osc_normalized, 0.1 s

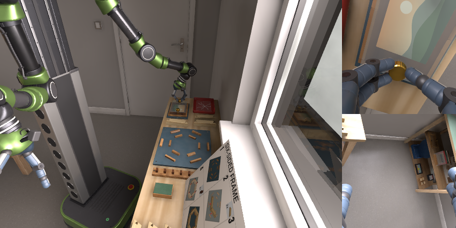R 347 -473 317, 53 -50 -68, 8 -77 63, 126, tips 0 -75 146, 12 74 147, -12 74 147. L 355 574 58, 2 0 -100, -85 -53 -2, 14, tips 0 16 144, 12 -14 145, -12 -16 146. Base. Camera 806 -595 722, -34 77 -53, 91 41 0

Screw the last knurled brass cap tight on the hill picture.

[0.000, 0.000, 0.000, 0.000, 0.000, 0.000, -1.00, 0.000, 0.000, 0.000, 0.000, 0.000, 0.000, 0.000, 0.000, 0.000, 0.000, 0.000, 0.000, 0.002, 0.003, -0.332, 1.00, 0.000, 0.006, 0.006, 0.000, 0.000, 0.000, 0.000, 0.000, 0.000, 0.000, 0.000, 0.000]
